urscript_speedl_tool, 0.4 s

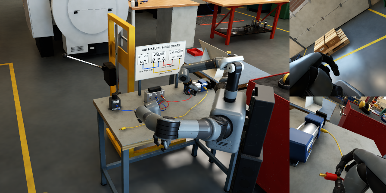R 376 1015 1917, -13 98 18, 98 10 17, 0, tips 16 36 107, 25 54 108, 6 44 64, -14 43 57. L 114 971 1217, -3 100 0, -66 -2 75, 13, tips 17 -26 108, 26 -67 109, 6 -43 75, -13 -40 67. Base. Camera 1070, 1 48 88, 100 -3 0

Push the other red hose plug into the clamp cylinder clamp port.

speedl(in_tool([0.033, 0.154, 0.009, 0.00, 0.03, 0.05]), a=5) # right
rq_move(255) # right
set_thumb([0.000, 0.000, 0.000]) # right
set_index([0.000, 0.000, 0.000]) # right
set_middle([0.000, 0.000, 0.000]) # right
set_ring([0.000, 0.000, 0.000]) # right
speedl(in_tool([0.000, 0.000, 0.000, 0.00, 0.00, 0.00]), a=5) # left
rq_move(221) # left
set_thumb([0.000, 0.000, 0.000]) # left
set_index([0.000, 0.000, 0.000]) # left
set_middle([0.000, 0.000, 0.000]) # left
set_ring([0.000, 0.000, 0.000]) # left
set_base([0.000, 0.000, 0.000])
